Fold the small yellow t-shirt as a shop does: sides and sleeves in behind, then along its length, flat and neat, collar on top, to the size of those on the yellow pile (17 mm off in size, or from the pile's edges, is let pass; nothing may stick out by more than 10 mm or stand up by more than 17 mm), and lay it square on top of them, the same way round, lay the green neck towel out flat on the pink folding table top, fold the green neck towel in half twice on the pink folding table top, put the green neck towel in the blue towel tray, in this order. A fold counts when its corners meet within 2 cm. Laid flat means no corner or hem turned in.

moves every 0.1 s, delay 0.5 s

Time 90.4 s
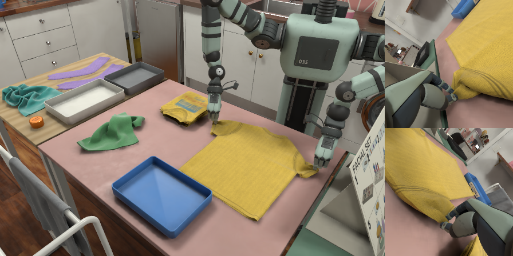C536 R525678505500600500484500401000t513534603i514546604m506538553r492536547e519564548 L609678434500600500548500588000t513466603i514455604m506462553r492464547e674586451

hold
hold
hold
hold
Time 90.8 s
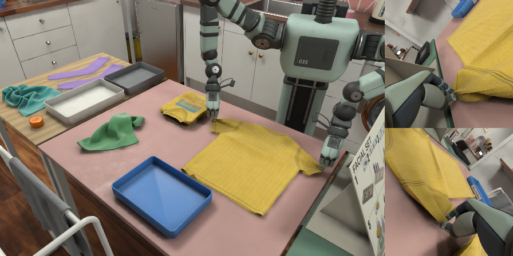C536 R524678508500600500492500400000t513534603i514546604m506538553r492536547e519564551 L613678434500600500549500587000t513466603i514455604m506462553r492464547e677586451

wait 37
R501500501 L501499501
R502502501 L500500502
R503504500t504529484i506472484 L498501503
R503503500t503526486i505475486
R502501501t503525488i505477488 L500500502
Rt502519492i503483492m500500502r500500502
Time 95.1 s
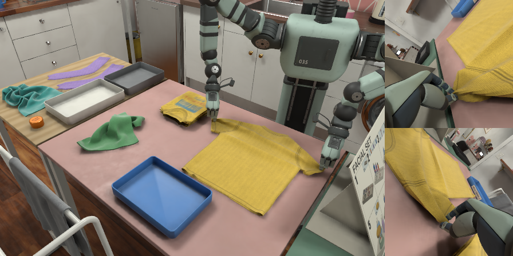C536 R524678508500600500492500400000t513534603i514546604m506538553r492536547e519564551 L613678434500600500549500587000t513466603i514455604m506462553r492464547e677586451

Rt501506498i501494498m500497504r500499504
R501499502t500493501i499506501m500499508r500499504
Rt499491501i498508501r500499505 L500499501
Rt499490501i498509501r500499505
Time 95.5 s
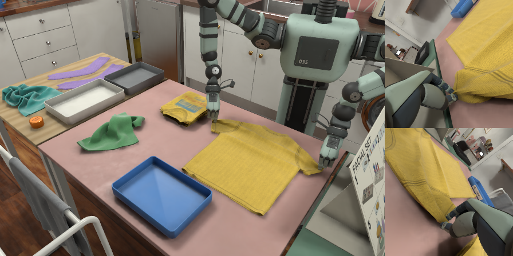C536 R524679508500600500492500400000t513533604i514546604m506538553r492536547e518566551 L612679434500600500549500587000t513466603i514455604m506462553r492464547e676586451

Rt499494500i499505500
Rt500498500i500501500m500500501 L501500500
hold
Rt500497500i500503500
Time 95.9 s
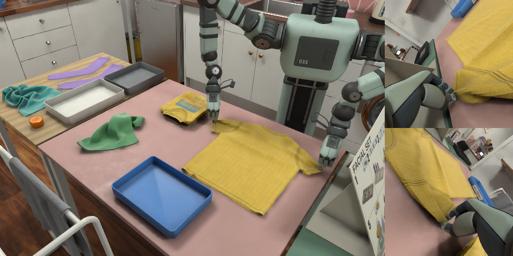C536 R525680508500600500492500400000t513532604i514547605m506536557r492535550e517566551 L612679435500600500549500587000t513466603i514455604m506462553r492464547e676586451

hold
Rt500497500
hold
Ri500501500
